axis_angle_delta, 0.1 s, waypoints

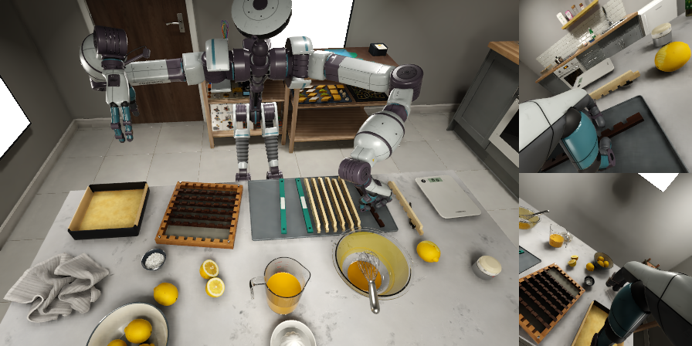R 573 -475 364, 0 -1 -100, 100 0 0, 119, tips 21 -14 152, 30 130 154, 6 130 155. L 732 383 11, -1 2 -100, 18 -98 -3, 11, tips 24 -36 134, 26 -80 135, 9 -54 93. Base. Camera 1414 -140 913, -71 8 -70, 10 99 0

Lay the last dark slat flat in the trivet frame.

right position: 0.0 0.0 0.0; rotation: 0.88 0.48 0.01 0.5; thumb: 0.0 0.0 0.0; index: 0.0 0.0 0.0; middle: 0.0 0.0 0.0
left position: 0.0 0.0 -0.9; rotation: 0.20 -0.88 -0.43 0.3; gripper: 1.1; thumb: 0.0 0.0 0.0; index: 0.0 0.0 0.0; middle: 0.0 0.0 0.0
base: 0.0 0.0 0.0
